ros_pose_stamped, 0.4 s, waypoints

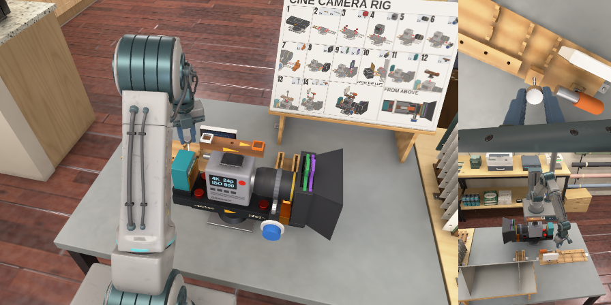R 576 114 116, 0 0 -100, 50 -87 0, 23. Base. Camera -112 -196 795, 68 18 -71, 23 -97 -2
pose: {position: {x: 0.5762, y: 0.1137, z: 0.1164}, orientation: {x: -0.966, y: -0.259, z: 0.000, w: 0.000}}
gripper: {position: 0.0234}
base: {forward: 0.0000, left: 0.0000, turn_left: 0.000}

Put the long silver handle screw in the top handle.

pose: {position: {x: 0.5479, y: 0.0814, z: 0.2059}, orientation: {x: -0.896, y: -0.444, z: -0.009, w: -0.011}}
gripper: {position: 0.0000}
